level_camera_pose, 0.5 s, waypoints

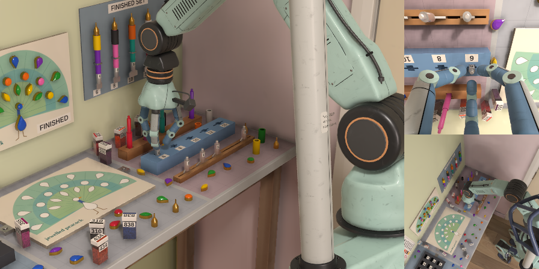R -91 664 1421, -3 100 -1, -93 -3 -37, 21, tips 0 -18 146, 16 9 146, -16 9 146. Camera 733, 1 41 91, 100 -2 0
R477666605497600499407497463021t500500500i500500500m500500500

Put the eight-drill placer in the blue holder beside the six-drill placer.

R491661596500600500407500463025t500498500i502501500m498501500
